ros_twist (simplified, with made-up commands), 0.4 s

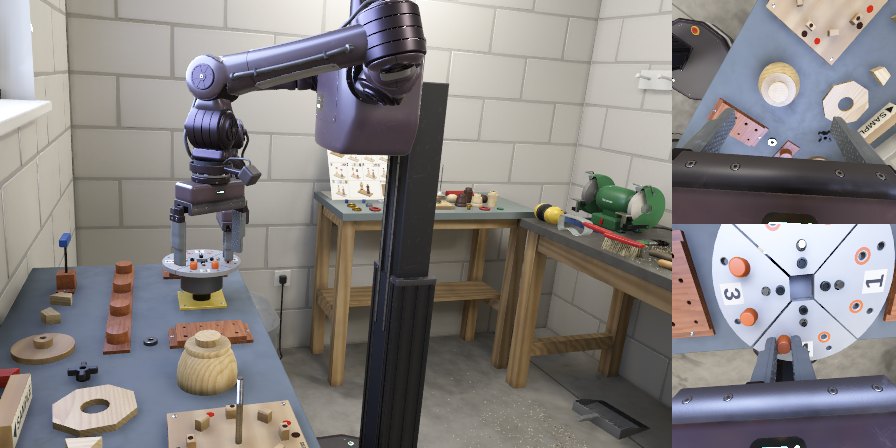R 357 3 126, 0 0 -100, 1 -100 0, 16. L 439 380 253, 0 0 -100, 84 54 0, 110. Base. Camera 538 1333 552, -31 -92 -25, -95 30 7

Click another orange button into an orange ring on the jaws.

right_twist: {linear: {x: -0.001, y: 0.000, z: -0.024}, angular: {x: 0.00, y: 0.00, z: 0.00}}
right_gripper: {position: 0.000}
left_twist: {linear: {x: 0.000, y: 0.000, z: 0.000}, angular: {x: 0.00, y: 0.00, z: 0.00}}
left_gripper: {position: 0.110}
cmd_vel: {linear: {x: 0.000, y: 0.000}, angular: {z: 0.000}}
